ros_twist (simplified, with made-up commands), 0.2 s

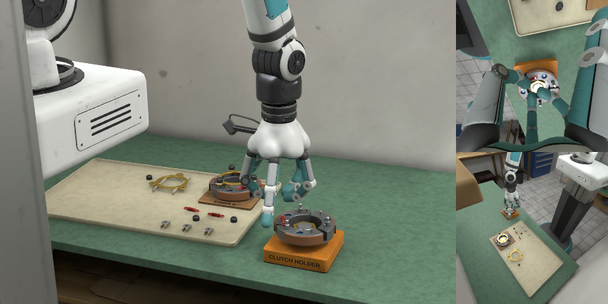R 510 -110 103, 0 0 -100, 59 -81 0, 17, tips 0 -16 132, 113 -37 129, 10 13 133, -10 13 133, -110 -36 132. Base. Camera -559 -677 667, 79 49 -37, 52 -85 -2

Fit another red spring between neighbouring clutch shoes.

twist: {linear: {x: 0.065, y: 0.193, z: 0.010}, angular: {x: 0.00, y: -0.01, z: 1.21}}
gripper: {position: 0.017}
thumb: {thumb_x: 0.000, thumb_y: 0.000, thumb_z: 0.000}
index: {index_x: 0.000, index_y: 0.000, index_z: 0.000}
middle: {middle_x: 0.000, middle_y: 0.000, middle_z: 0.000}
ring: {ring_x: 0.000, ring_y: 0.000, ring_z: 0.000}
little: {little_x: 0.000, little_y: 0.000, little_z: 0.000}
cmd_vel: {linear: {x: 0.000, y: 0.000}, angular: {z: 0.00}}
